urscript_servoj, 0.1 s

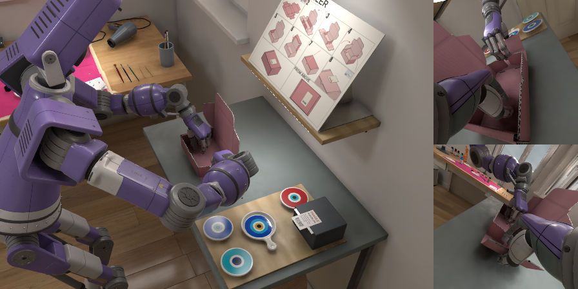R joints 80 43 -74 76 117 -55 -73, 505 -111 841, -3 22 -97, 9 97 22, 30, tips 15 24 125, 21 69 125, 4 70 126, -12 70 122. L joints 52 21 -31 90 53 -73 -35, 509 60 818, 0 -1 -100, -45 89 -1, 7, tips 15 -31 125, 15 -63 126, 7 -43 75, -10 -40 66. Torso joints 451. Base. Camera 45 -1029 1891, 33 67 -66, 90 -44 0
servoj([1.3884, 0.7431, -1.2858, 1.3271, 2.0487, -0.9684, -1.2752]) # right
rq_move(174) # right
set_thumb([0.015, 0.024, 0.125]) # right
set_index([0.021, 0.069, 0.125]) # right
set_middle([0.004, 0.070, 0.126]) # right
set_ring([-0.012, 0.070, 0.122]) # right
servoj([0.9010, 0.3620, -0.5334, 1.5708, 0.9182, -1.2713, -0.6037]) # left
rq_move(235) # left
set_thumb([0.015, -0.031, 0.125]) # left
set_index([0.015, -0.063, 0.126]) # left
set_middle([0.007, -0.043, 0.075]) # left
set_ring([-0.010, -0.040, 0.066]) # left
set_torso([0.451])
set_base([0.000, 0.000, 0.0000])

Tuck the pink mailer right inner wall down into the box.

servoj([1.4381, 0.7095, -1.3343, 1.3503, 1.9646, -0.9538, -1.1612]) # right
rq_move(176) # right
set_thumb([0.015, 0.025, 0.125]) # right
set_index([0.021, 0.069, 0.126]) # right
set_ring([-0.012, 0.071, 0.122]) # right
servoj([0.8905, 0.3635, -0.5351, 1.5512, 0.9188, -1.2598, -0.6212]) # left
rq_move(206) # left
set_thumb([0.014, -0.021, 0.126]) # left
set_index([0.014, -0.065, 0.126]) # left
set_middle([0.007, -0.043, 0.074]) # left
set_base([0.000, 0.000, -0.0001])
